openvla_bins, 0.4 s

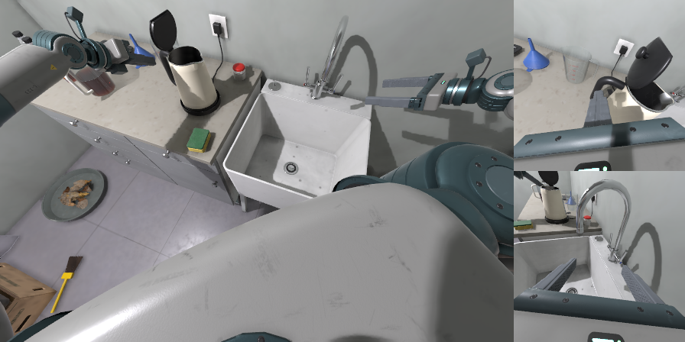R 413 -269 581, -61 -33 72, 71 -63 32, 110. L -391 -405 631, 31 -44 84, 92 -9 -38, 0. Camera 1476, 0 -45 -89

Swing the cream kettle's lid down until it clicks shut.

128 128 128 128 128 128 219 132 106 99 133 112 173 0
